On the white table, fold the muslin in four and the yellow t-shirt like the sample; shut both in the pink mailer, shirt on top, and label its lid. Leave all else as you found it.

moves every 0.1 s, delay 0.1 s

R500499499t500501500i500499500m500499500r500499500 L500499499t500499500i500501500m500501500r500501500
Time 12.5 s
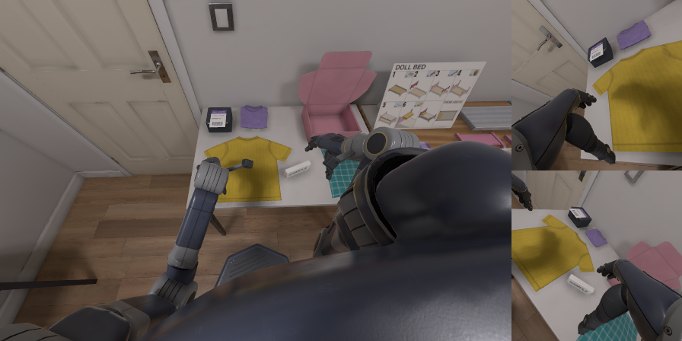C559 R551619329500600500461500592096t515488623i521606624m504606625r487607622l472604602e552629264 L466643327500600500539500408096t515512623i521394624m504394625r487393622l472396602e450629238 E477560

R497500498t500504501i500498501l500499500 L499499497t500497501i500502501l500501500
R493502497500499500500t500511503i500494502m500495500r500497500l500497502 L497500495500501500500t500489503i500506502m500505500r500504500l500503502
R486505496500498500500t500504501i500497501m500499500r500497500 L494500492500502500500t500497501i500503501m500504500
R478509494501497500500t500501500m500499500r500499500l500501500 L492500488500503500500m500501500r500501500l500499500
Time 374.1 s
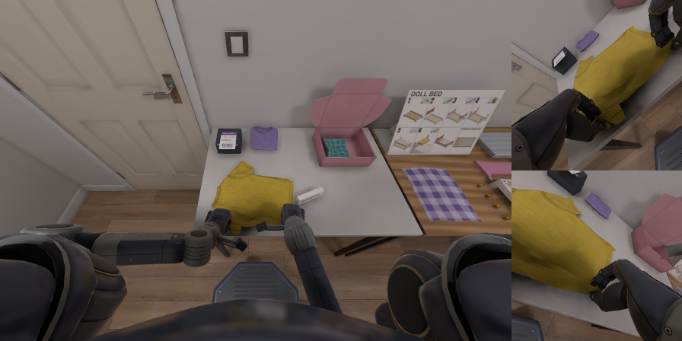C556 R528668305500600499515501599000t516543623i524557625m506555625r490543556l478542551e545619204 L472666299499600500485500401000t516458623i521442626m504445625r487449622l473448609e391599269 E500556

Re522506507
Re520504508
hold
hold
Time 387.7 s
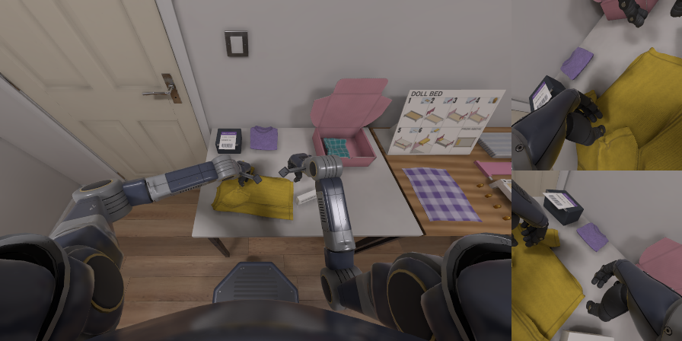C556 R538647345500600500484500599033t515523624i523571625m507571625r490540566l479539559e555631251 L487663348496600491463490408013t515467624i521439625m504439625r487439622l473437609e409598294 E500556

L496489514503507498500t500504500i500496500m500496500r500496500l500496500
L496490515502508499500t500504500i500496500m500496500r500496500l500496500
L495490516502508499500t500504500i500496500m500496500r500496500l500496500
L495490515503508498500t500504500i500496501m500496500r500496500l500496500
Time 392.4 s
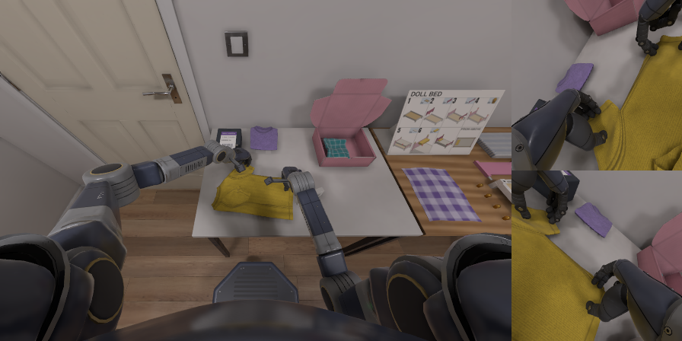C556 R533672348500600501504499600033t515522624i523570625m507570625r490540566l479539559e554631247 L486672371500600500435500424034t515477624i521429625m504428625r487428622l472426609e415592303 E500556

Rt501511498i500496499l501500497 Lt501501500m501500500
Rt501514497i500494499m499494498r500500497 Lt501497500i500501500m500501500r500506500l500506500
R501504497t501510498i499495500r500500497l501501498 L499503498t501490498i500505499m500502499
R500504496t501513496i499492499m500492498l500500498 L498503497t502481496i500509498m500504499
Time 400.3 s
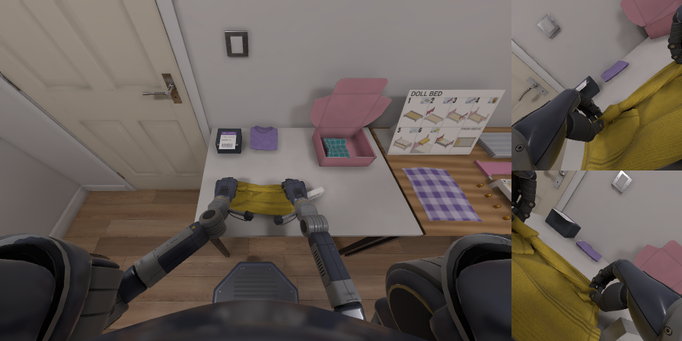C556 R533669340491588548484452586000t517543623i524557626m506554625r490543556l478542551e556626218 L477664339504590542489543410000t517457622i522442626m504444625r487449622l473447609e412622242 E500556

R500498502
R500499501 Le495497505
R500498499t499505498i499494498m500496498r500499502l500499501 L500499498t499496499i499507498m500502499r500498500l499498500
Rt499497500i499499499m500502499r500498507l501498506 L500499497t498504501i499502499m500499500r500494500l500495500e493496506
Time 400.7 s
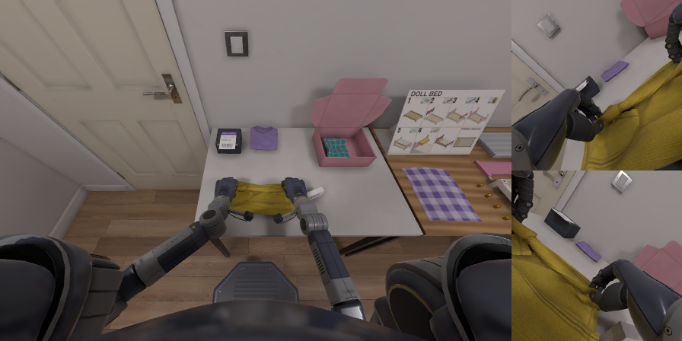C556 R532668341491588548484452586000t517543623i524557626m506554625r490543556l478542551e556627219 L477665338504590543489543410000t517457622i522442626m504444625r487449622l473447609e412622242 E500556

R500499497t498492501i499502500m500505500r500498508l500499505 L500499496t498509502i499499499m500497500r500492500l500492500e492496506
R500499496t498491501i500504500m500506500r500499506l500499504 L500499496t498510501i500497499m500495500r500492500e492496506
R500498496t499492501i500505500m500506501r500500504 L500500496t498510501i500495500m500495500r500494500l500493500
R500498496499499500500t500494500i500505500m500505500l500500502 L499500496498501500500t499505500m500496500r500496500l500495500
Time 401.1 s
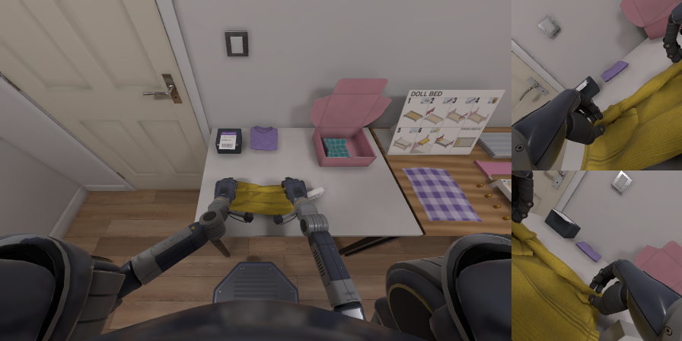C556 R532668340491588548484452586010t515535624i524559625m506559625r490540564l478540557e556626218 L477664337504590543489543410011t515466624i521440625m504440625r487440622l473439609e409620245 E500556

R501499495t500497500i500503500m500503500 L499500495497501499500t500503500i500497500m500497500r500497500l500495500
R501499495499499500500t500497500i500503500m500503500l500500502 L500500495497501499500t500502500i500497500m500497500r500496500l500496500
R500499494498499500500l501499502 L500499495497501500500i500497500
R500499493497498499500t500498500i500502500m500502500 L499499494496501501500t500502500i500497500m500498500r500497500l500498500
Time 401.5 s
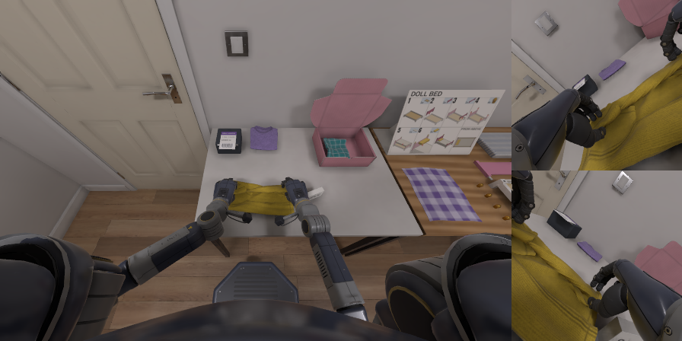C556 R532667338491588546483453587019t515530624i524564625m506564625r490541566l478540559e557626217 L477665335505592539488539409020t515471624i521436625m504435625r487435622l473433609e407619246 E500556

R500498491495498499500 L499500492494502501500
R500498489494498499500t500498500i500502500m500501500 L499499490493502501500t500502500m500498500r500498500l500498500
R500498488494497498500i500501500m500501500 L498499488493502501500i500499500
R500498488494497498500t500498500i500501500m500502500 L498499487493502501500t500502500i500499500m500498500l500498500
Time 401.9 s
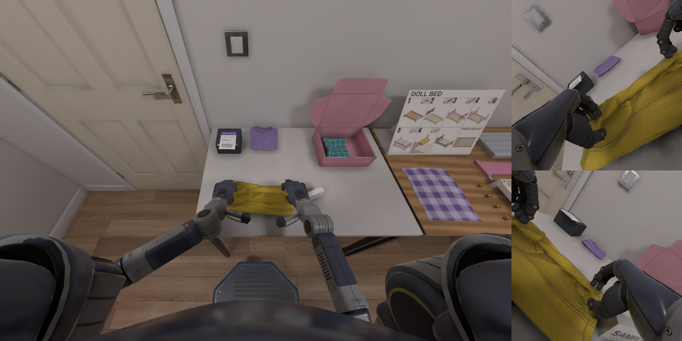C556 R532667334491592539479460589023t515528624i524566625m506566625r490541566l479539560e557625215 L476665331505595530486531406024t515472624i521434625m504433625r487433622l473431609e404618247 E500556

R500497489494497499500i500501500m500501500 L499498486493503501500i500499500
R500495491493496498500t500498500i500502500m500501500 L499497486494504501500t501502500i500498500m500499500r500499500
R500493492493496498500i500501500m500501500 L498495486495504501500l500499500
R500490492494496498500i500501500 L498494486495504501500m500499500r500499500
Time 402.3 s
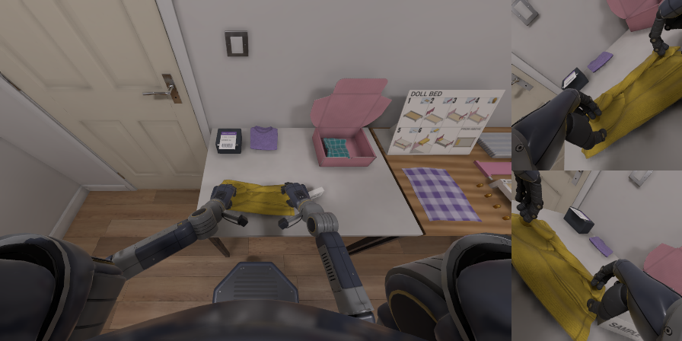C556 R532666330492595529473470592026t515526624i524567625m506567625r490541566l479539560e558625215 L475664326505598521481521404028t515474624i521432625m504432625r487432622l472430609e400614249 E500556

R500490492495496498500m500501500 L498493487495503501500t500501500l500499500
R500492494495497499500 L499494490496503501500
R500494496 L500495493
R501495499498498499500t500499500i500501500m500501500 L498496496499502501500t500501500i500499500m500499500r500499500l500499500
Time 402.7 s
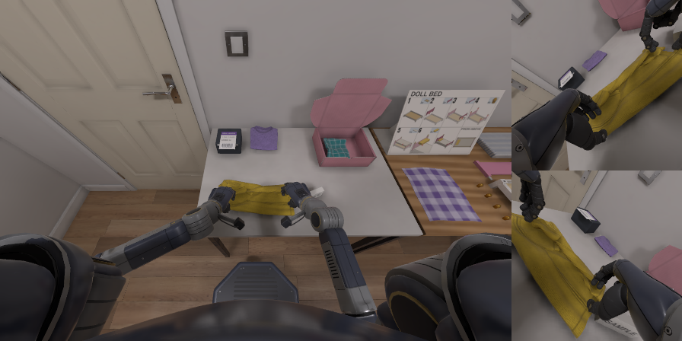C556 R532662327492597521468478592027t515526624i524568625m507568625r490541566l479539560e559625216 L475661321504599515476515404030t515475624i521431625m504431625r487431622l472429609e396611251 E500556

R502493502498495498500 L493495497498505501500
R503490505497491498500i500501500 L489493497498509501500
R503489506497490498500 L487492497498510501500
R503488506497490498500t501499500i500501500m500501500 L486492497498510501500t500501500r500499500l500499500
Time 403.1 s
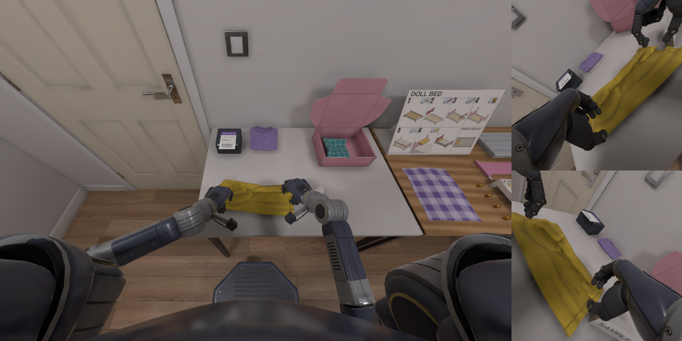C556 R533659328493598517459482589029t514525624i524569625m507569625r490541566l479539560e558627220 L471659319504599512466512407031t515476624i521430625m504430625r487430622l472428609e391605253 E500556

R504488506497490498500 L486492497498510501500
R504488506498490498500t500498500i500501500m500501500 L487491497498510501500i500499500m500499500
R504489506498490498500 L487491498498511501500
R504489506497490498500i500501500m500501500 L487492498499511501500t500501500i500499500r500499500l500499500
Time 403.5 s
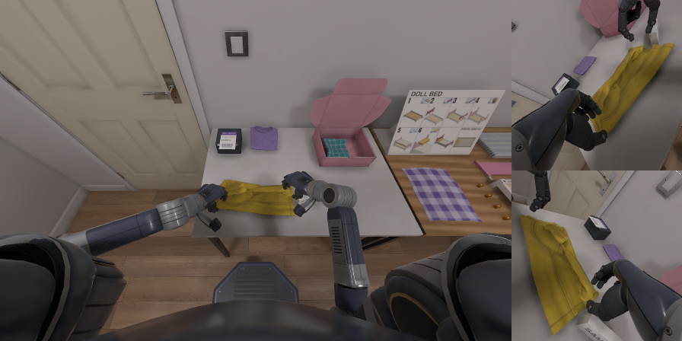C556 R535654331494599513445486583031t515524624i524570625m507570625r490541566l479539560e555630230 L465656318504600508452509413032t515477624i521430625m504430625r487429622l472427609e382591257 E500556

R504489507497490498500 L487492498499510501500
R503488507497490498500t500499500i500501500m500501500 L487492497498510502500i500499500m500499500
R504488506497490498500 L487492497498510502500
R504489506497490498500i500501500m500501500 L487492497498510501500t500501500l500499500
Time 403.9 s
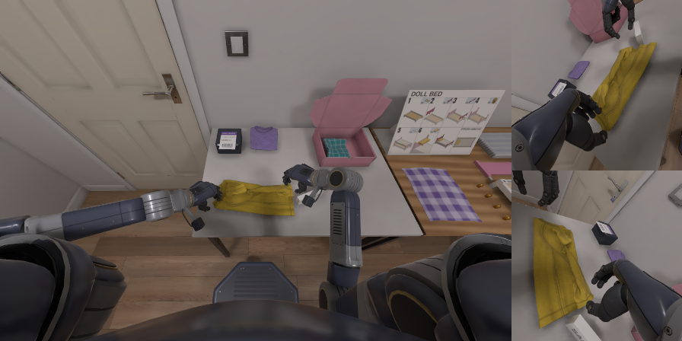C556 R536649334496600507433492574033t515523624i524571625m507571625r490541566l479539560e551631242 L459652317502600505439505421034t515477624i521429625m504429626r487428622l472426609e377574263 E500556

R503489506497491498500 L487492497498510501500
R504489506497491498500t500499500i500501500m500501500 L487492497498510501500t500501500m500499500r501499500
R504489506497490498500 L487492497498510501500
R503489505498491498500 L488492498498509501500r500499500
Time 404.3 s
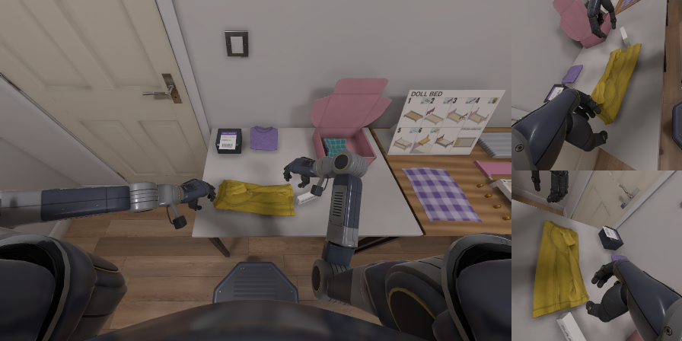C556 R538644336498600502423497563035t515522624i524572625m507572625r490541566l479539560e549630254 L453649316501600502427502431035t515478624i521428625m504428626r488428622l472426609e377553270 E500556

R502493503499495499500 L493495499499506501500
hold
hold
hold
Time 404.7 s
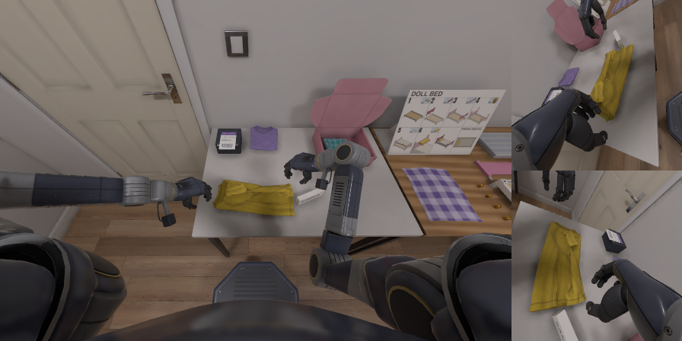C556 R538642338499600501419499558035t515522624i524572625m507572625r490541566l479539560e548629260 L450647316500600501422501437036t515478624i521428625m504427626r487427622l472426609e380541275 E500556

hold
R501501500499501500500 L503499502500498500500m500501500r500501500
R500501502499504499500 L506500506500497500500r500502500l500502500
R500502504500507499500t501505500i500498500m500497500r500500499l500500499 L510500511500496500500t501495500i500502500m500502500
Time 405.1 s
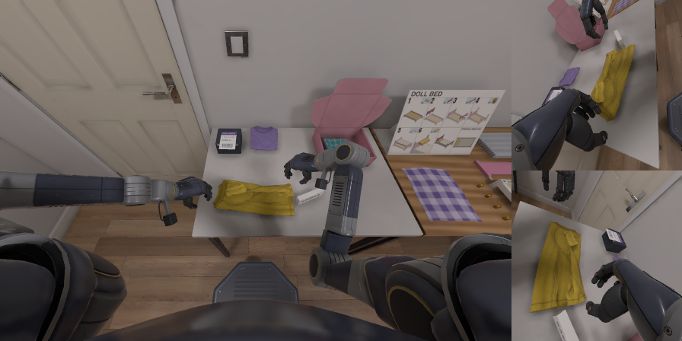C556 R538643338500600500420500559035t515522624i524572625m507572625r490541566l479539560e548629261 L451647317501600501424501435035t515478624i521428625m504428626r487428622l472426609e380542275 E500556

R499503504500510499500t500502500m500498500r499500500l500500499 L513501515500494500500t500497500i500503500m500504500r500504500l500503500
R499504505499512499500t500504500i500498500 L516502519500492501500i500502500m500501500l500503500
R499505506499513499500t500500501m500499500l500500501 L518503521500491501500t500494499i500504499m500503499r500504500l500504500
R498506507499514499500t500503500i500498500m500498500l501500500 L518503522500491500500t500501500i500501500m500501500
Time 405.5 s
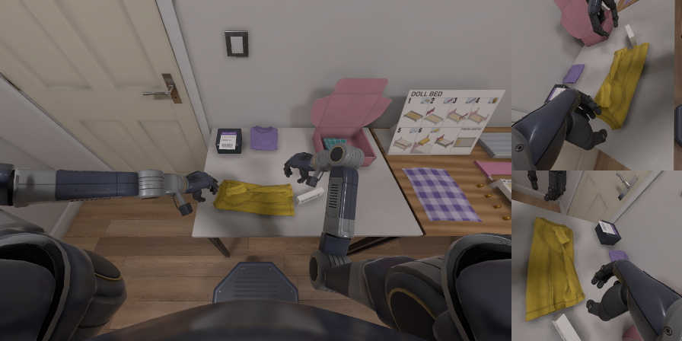C556 R538644340501600499430502571030t515525624i524570625m507570625r490540566l479539559e548630259 L457648324500600500430500428030t515475624i521431625m504431626r487432622l472429609e381549279 E500556

R498507506499514499500t500500501 L517504522500491500500t500497500i500502500m500502500r500504500l500504500
R498508505499514499500t500499500 L517505521500491500500t500499500m500503500
R497508504499513499500t500501500 L517506521500491500500t500497500i500504500m500505500r500504500l501504500
R497508504499513499500t500501500i500499500m500499500 L516506521501490500500t500497500i500504500m500505500
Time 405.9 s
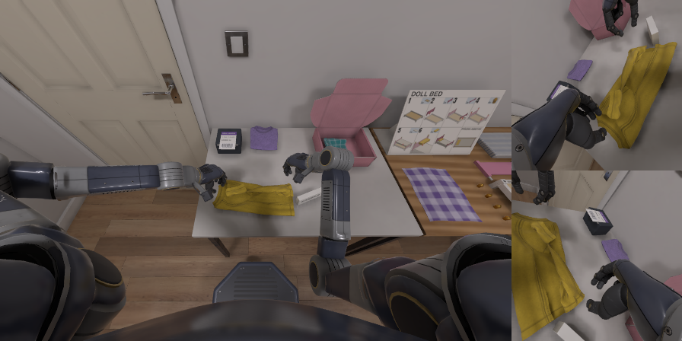C556 R536648343502600496447505584028t515525625i524568625m507568625r490540566l479539559e548630257 L464651334500600499441499419024t515472624i521433625m504434625r487436622l472434609e384560285 E500556

R497508504499514499500i500501500m499500500 L516506520501490500500t500497500i500504500m500505500r500504500l500504500
R497508503499514499500t500505499i500498500m500498500r500500499 L516507521500491500500t500497500i500504500m500504500
R497509502499514499500t500502500i500497500m500498500r501500500 L516508522500492500500t500497500i500504500m500504500r500503500l500503500e520516519
R497510502498513499500t500504499i500498500 L517509523501491501500t500497500i500504500e522517519
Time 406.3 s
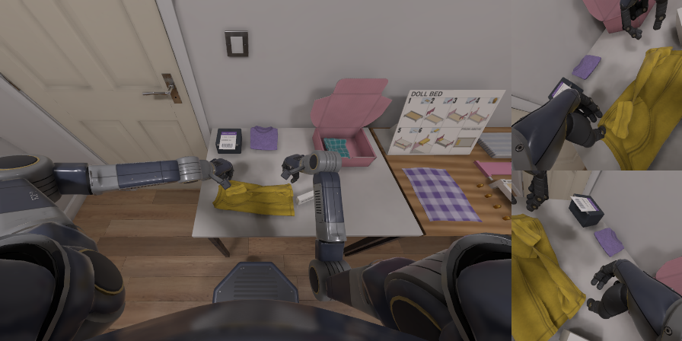C556 R535651345503600494465507594024t515529624i524567625m506567625r490540566l479539559e548630255 L471654344500600499453499412015t515469624i521439625m504440625r487440622l472438609e391571292 E500556

R496511501498513499500t500499500i500498500m500498500l500500501 L517510524501491501500t500497500i500504500m500503500r500503500l500503500e523519517
R495511502498514500500t500503499l499500500 L515513520501491500500t500497500i500503500e522519513
R496512501497513500500t500499500i500498500 L512515514501492500500t500497500e519520508
R496511501497512499500t500503499m500498499 L508517506501495500500t500497499i500502499m500502499e513518503
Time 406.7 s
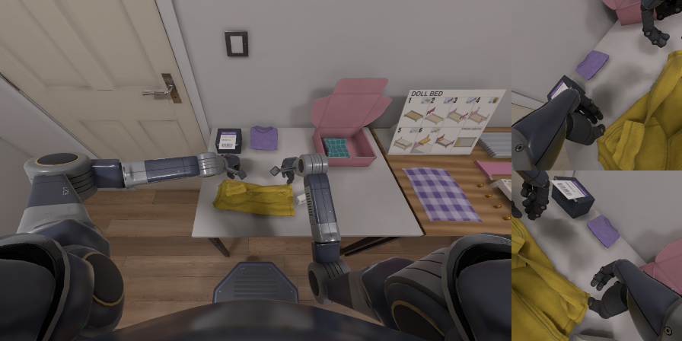C556 R533656346501599489486511598020t515530624i524565625m506565625r491540566l478539559e547630254 L478659353500600499465499406007t516465624i521443625m504443625r487443622l472441609e400578299 E500556

R496511500498511499500t500507499i499496499m500496499r499500497l501500498 L504518501t499498500i500501500m500501500
R496508499499508500500t500500501i500499500m500499500r499500500l501500500 L501515498500499500500t500497500i500502500m500501500
R498505499499505500500t500497501i500501500m500501501 L501510497t501493498i500504499m500502499
L501505498t500500501i500499500m500499500
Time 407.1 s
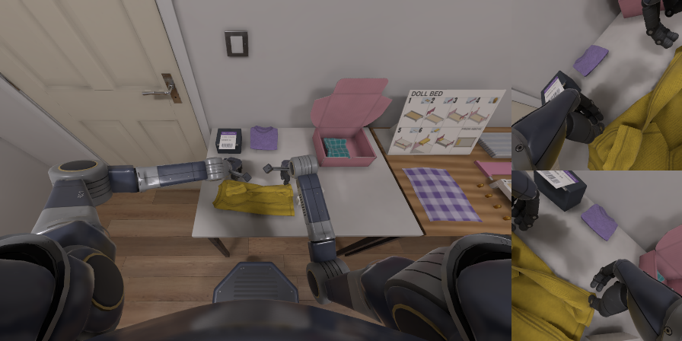C556 R531661346500599486500514599014t515533624i523562625m506562625r490540565l479539559e546630255 L479666354500600499469499405002t515462624i521445625m504444625r487443622l472441609e404584299 E500556

Rl500500501
hold
hold
R500500499 L500499497t500501500
L500499495
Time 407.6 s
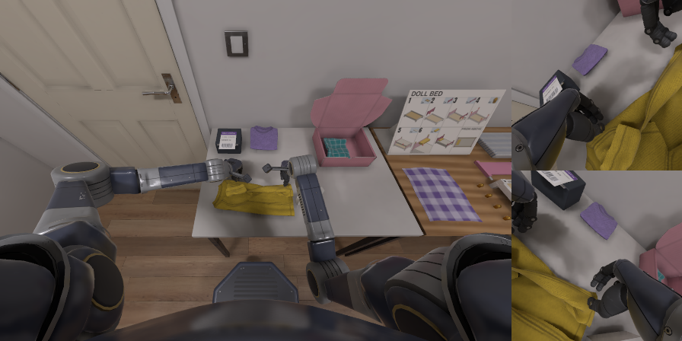C556 R531661346500599485501514599019t515530624i523564625m506564625r490540566l479539560e546630255 L479667354500600499469499405004t515462625i521443625m504443625r487443622l472441609e405586299 E500556

R500501499 L500499492
R500501499 L500499488
R500502499 L499500484501500500500
R500502499 L499500481
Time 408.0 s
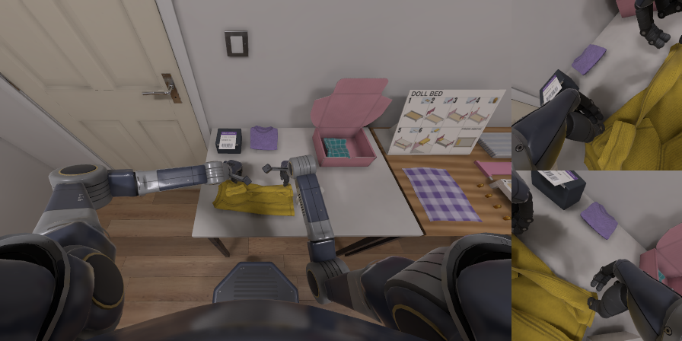C556 R531662346500599485501515599019t515530624i523564625m506564625r490540566l478539560e546630255 L479667351500600499469499405005t515463625i521443625m504443625r487443622l472441609e403586297 E500556

R500502499 L499500480e493503492
R501502499 L499500479e494502493
R501503499 L499500479500501500500
R501503499 L499500479
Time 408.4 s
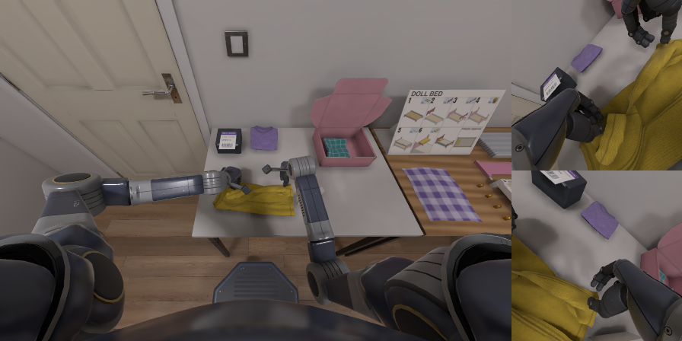C556 R531663346500599486501514599019t515530624i523564625m506564625r490540566l478539560e546630255 L479667343500600500469500405005t515463625i521443625m504443625r487443622l472441609e400589293 E500556

R500503499 L499500478499501500500
R500503499 L500500477498501500500
R500503499 L499500477498502501500
R500503499 L499499479r500499500l500499500e495497496
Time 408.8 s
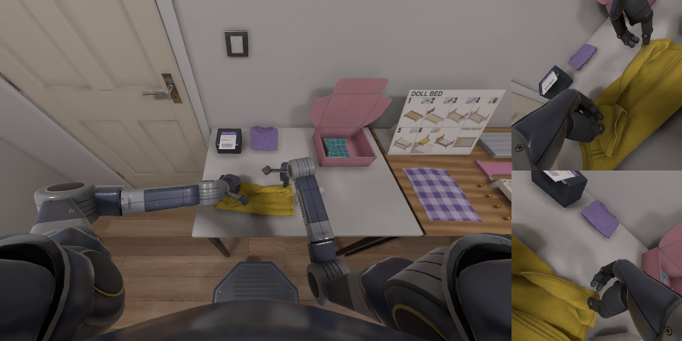C556 R531664346500599485501515599019t515530624i523564625m506564625r490540566l478539560e547630254 L478667334500600499467499406005t515463625i521443625m504443625r487443622l472441609e397591288 E500556

R500503499 L498498481499503501500
R501502499 L496497483499504501500t500502500i500498500m500498500r500498500l500498500
R501502499 L493492484499505500500
R500503500 L491486486499507500500t500503500i500497500m500497500r500497500l500497500
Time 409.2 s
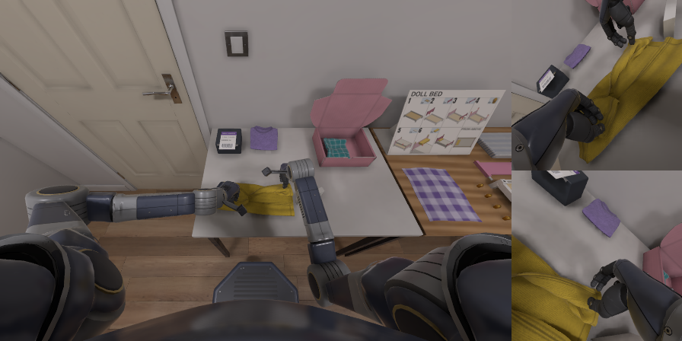C556 R531666346500599485501515599019t515530624i523564625m506564625r490540566l478539560e547630254 L477667325499600498463497407006t515463625i521443625m504443625r487442622l472440609e394589286 E500556

R500503500 L489484490500508500500
R500502499 L487485495500510500500t500504500i500497500m500497500r500496500l500496500
R500502499 L487487498500511500500i500497500
R500503499 L486488499501512500500t500503500i500497500m500497500r500497500l500497500
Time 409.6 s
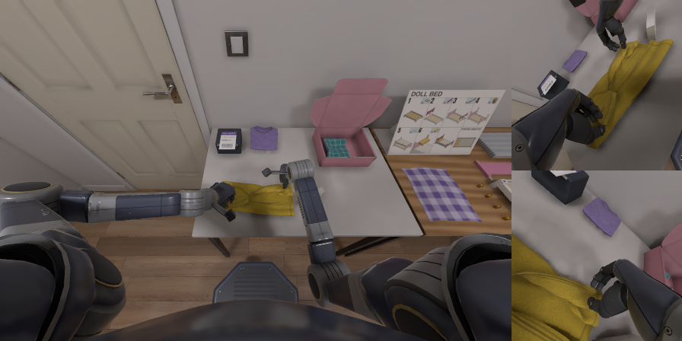C556 R531667346500599485501515599019t515530624i523564625m506564625r490540566l478539560e547630254 L472661321499600498452497412012t515467625i521440625m504440625r487439622l472437609e388580284 E500556

R501503499 L485488499501513499500t500502500i500497500m500497500r500498500
R501503499 L484488500500513499500t500503500i500497500m500496500r500497500l500497500
R501503499 L483489501500513500500t500503500i500497500r500497500
R501503499501500501500 L483489502501513500500t500504500i500497500m500497500r500497500l501497500
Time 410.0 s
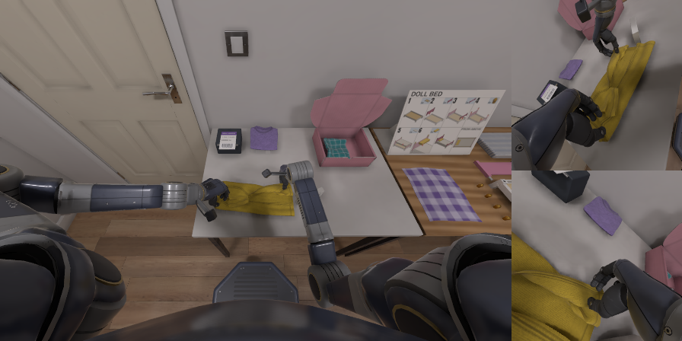C556 R531669346500599486501514599019t515530624i523564625m506564625r490540566l478539560e547630253 L465656321499600499436498423019t515470625i521436625m504436625r487435622l472433609e384564284 E500556

R500502500 L482490501501512499500i500497500r500497500l501497500
R501502499 L483491501500511499500t500503500i500497500m500497500r500497500l500497500
R501502499 L485492502500509500500
R501502499 L488494502500507500500
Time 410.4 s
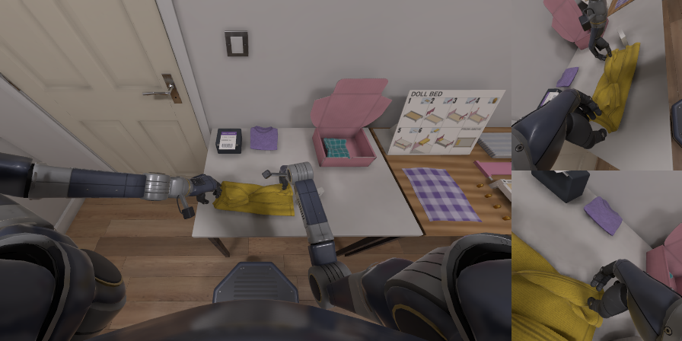C556 R531670346500599486501514599019t515530624i523564625m506564625r490540566l478539560e548631253 L457652322500600500423500436027t514474625i521432625m504432625r487431622l473430609e385546286 E500556

L494497500500504500500
L498499500
hold
L501499499500500500500
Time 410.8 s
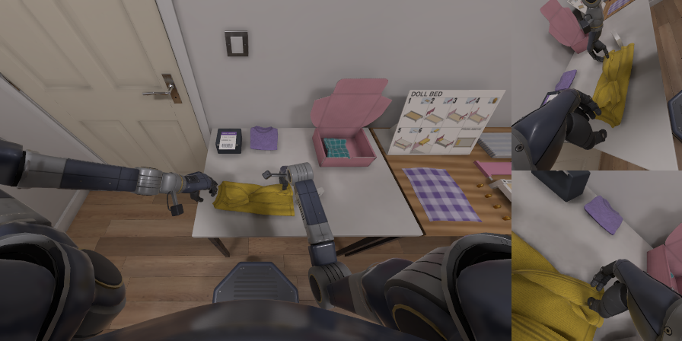C556 R531671346500599486501514599019t515530624i523564625m506564625r490540566l478539560e548631252 L454650323500600500419500442029t514475625i521431625m504431625r487430622l472429609e387540287 E500556

hold
Le499503498
hold
Le497504497
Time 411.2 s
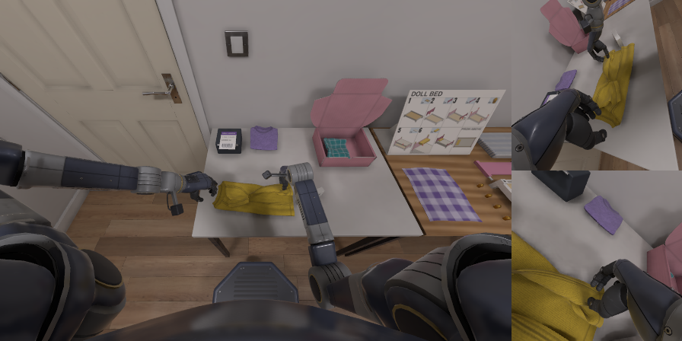C556 R531670346500599486501514599019t515530624i523564625m506564625r490540566l478539560e548630252 L454650323500600500419500442029t514475625i521431625m504431625r487430622l472429609e387540287 E500556

hold
Le496506496
Le493511492
Le489516487
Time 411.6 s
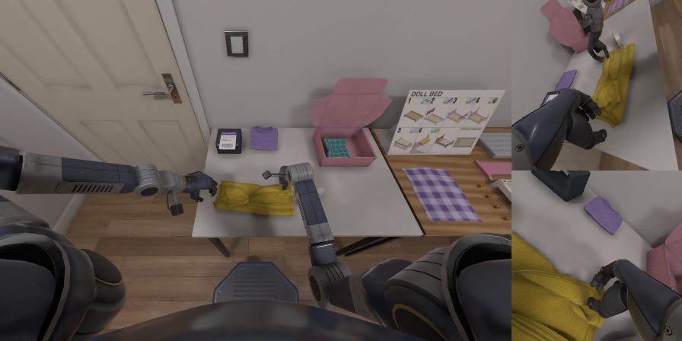C556 R531671346500599486501514599019t515530624i523564625m506564625r490540566l478539560e548630252 L454650323500600500419500442029t514475625i521431625m504431625r487430622l472429609e385542285 E500556

L501500498e486525481
Le485533476
Re500500501 Le486536473
Le488538471
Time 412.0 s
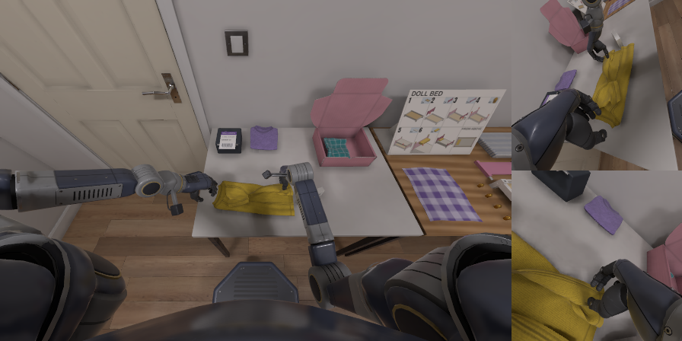C556 R531670346500599486501514599019t515530624i523564625m506564625r490540566l478539560e548631252 L454650323500600500419500442029t514475625i521431625m504431625r487430622l472429609e379552276 E500556

Le493541472
Le497541473
Le501542473
Ll500499500e506544474
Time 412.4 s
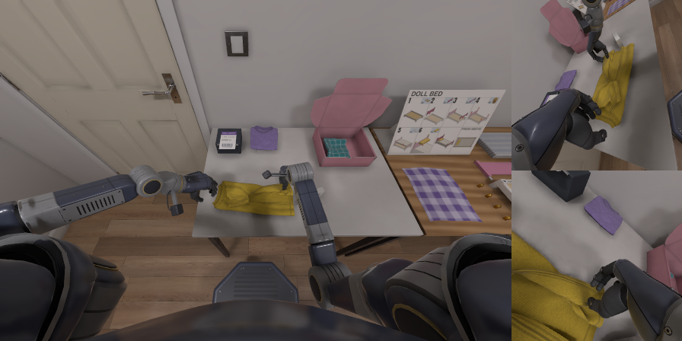C556 R531670346500599486501514599019t515530624i523564625m506564625r490540566l478539560e548631253 L454650323500600500419500442029t514475625i521431625m504431625r487430622l472429609e376569264 E500556

L499499500500501500500e505528483
R500500499 L497498500500502500500
L498498500
hold
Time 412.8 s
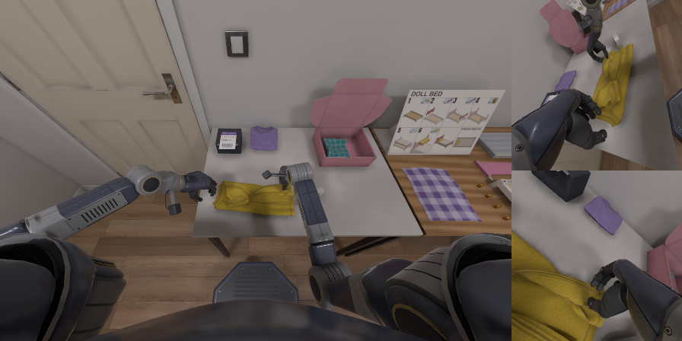C556 R531671346500599486501514599019t515530624i523564625m506564625r490540566l478539560e548631253 L453650323500600500418500443029t514475625i521431625m504431625r487430622l472428609e378581256 E500556

R501500499
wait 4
R501501499
R501502499
R501502499
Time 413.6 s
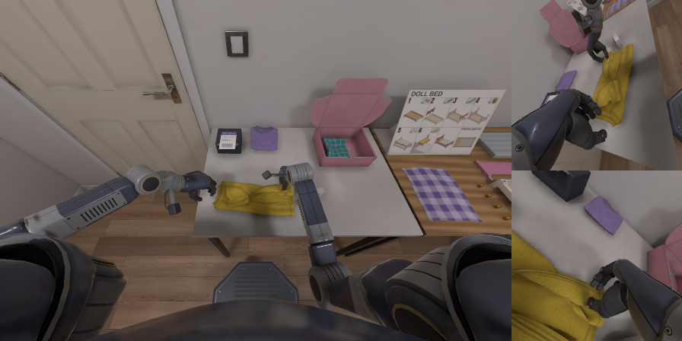C556 R531671346500599486501514599019t515530624i523564625m506564625r490540566l478539560e548631252 L453650324500600500418500443029t514475625i521431625m504431625r487430622l472428609e378581257 E500556

hold
R501502498
R501503498m500501500
hold
Rt500502500m500501501
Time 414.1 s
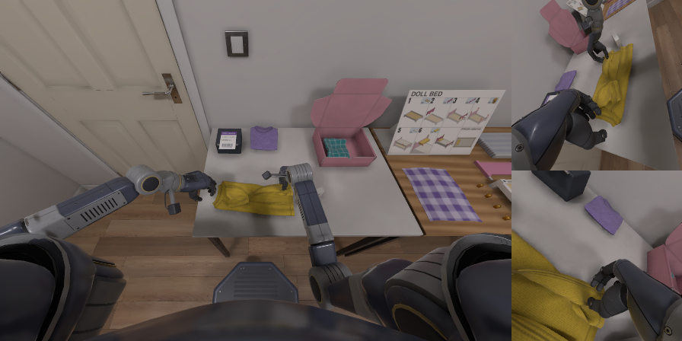C556 R531671347500599487500513599019t515530624i523564625m506563625r490540566l478539560e548631252 L453650324500600500418500443029t514475625i521431625m504431625r487430622l472428609e378581257 E500556

R501502499t501509498i500497500m500497500r500500499l500500499
Rt501516495i499493498m500494498r500500497l501500497
R501503498t501517494i499492497m500492497
Rt501514495i499493498m500493498r500500497l501501497
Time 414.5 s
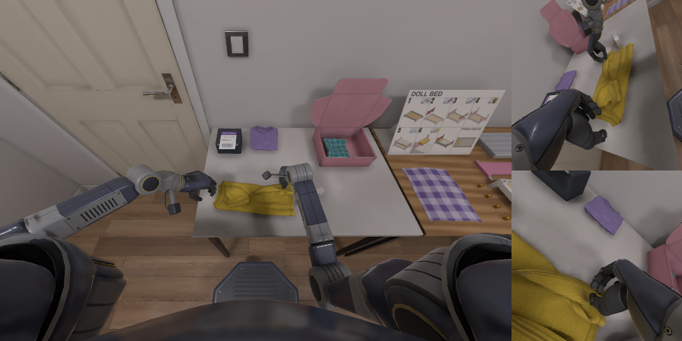C556 R531672347500599487501513599002t516541621i523559624m506558623r490540564l479539558e548631252 L453650324500600500418500443029t514475625i521431625m504431625r487430622l472428609e378581257 E500556

R501501499t501508497r500500497l501501497
hold
R501502499t500506498r500500497l500500498
Rt500503500i500498500m499499500l500500498
R501503499t499500501i500499501m500500501r500501497l500500498
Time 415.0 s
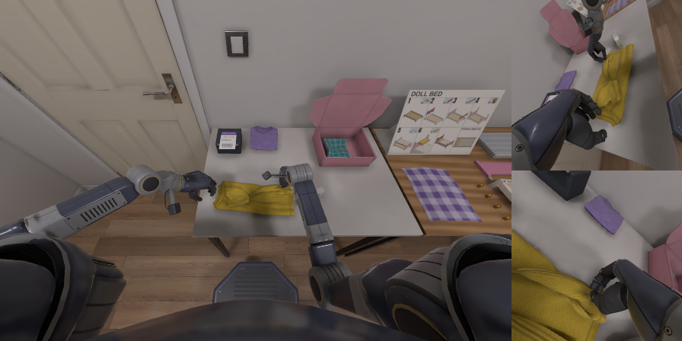C556 R531672347500599487500513599000t516543621i523557624m506556623r490540560l479540554e548631253 L453650324500600500418500443029t514475625i521431625m504431625r487430622l472428609e378581257 E500556

Rt500502500i500498500m500499500l500501498
R501503499r500501498
Rt500506498i500497499m500497499r500501498l500501499
R501503499t500507497l500501499
Rt501512495i499495498m500495498r500502499
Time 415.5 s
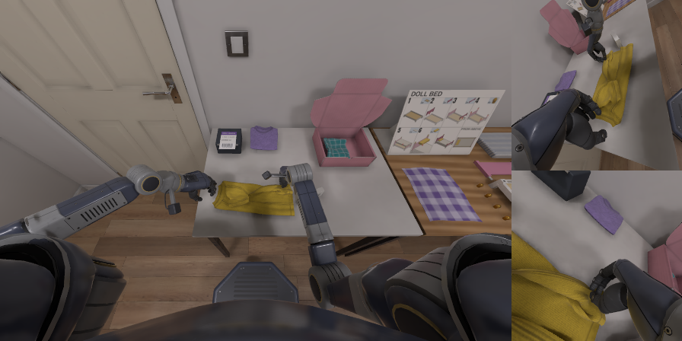C556 R531672347500599487501513599000t516542622i523556624m506555623r490542556l478541551e548631253 L453650324500600500418500443029t514475625i521431625m504431625r487430622l472428609e378581257 E500556

R501503500t502519492i499491497m499492497
Rt502522490i498490496m499491496
Rt502523489i498490496m499491496
Rt502524489i498489496m500491496
R501503500
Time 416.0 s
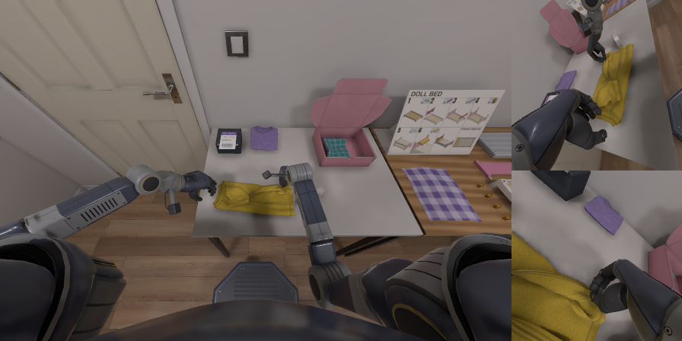C556 R531672348499599487500513599000t516543622i523555624m506552623r490543556l478542551e548630253 L453650324500600500418500443029t514475625i521431625m504431625r487430622l472428609e378581257 E500556

Rt503524488i498488495
Rt502525488i498487495m499490495
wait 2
R500503499m498490495
Rt502526487m498489494
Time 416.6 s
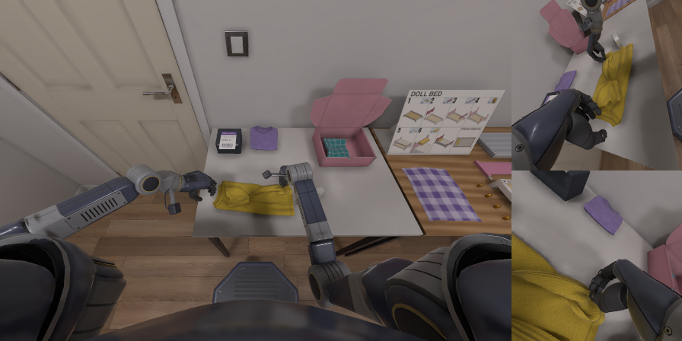C556 R531672348500599487501513599000t517542623i524554624m507552623r490543556l478542551e547630254 L453650324500600500418500443029t514475625i521431625m504431625r487430622l472428609e378581257 E500556

Rt501523490i497489496m499492496
R500501499500500500500t501520491i497490496m500495497
R500500500501500500500t501519492i497491497m499496498
R500497501502500500500t501517493
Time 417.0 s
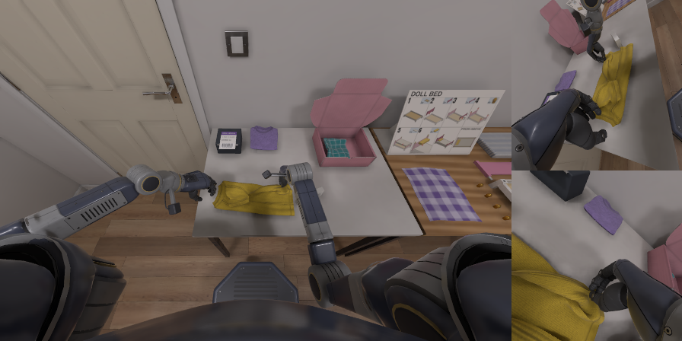C556 R531672348499599487501513599000t517543623i524555625m506549622r490543556l478542551e547630253 L453650324500600500418500443029t514475625i521431625m504431625r487430622l472428609e378581257 E500556

R500495500502500499500t501516493m499496498
R500493500503500499500t501515494i499491497
R500492500503500500500m500497499
R500492499504500501500
